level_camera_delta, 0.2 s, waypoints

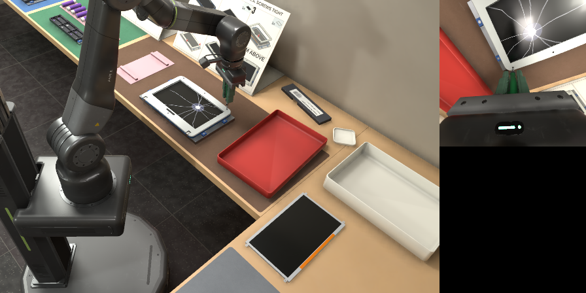R 71 818 1006, -1 100 -1, -44 0 90, 17. Base. Camera 900, 4 72 69, 100 -5 0

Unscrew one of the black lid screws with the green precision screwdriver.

R501499501500508500491 B500500500
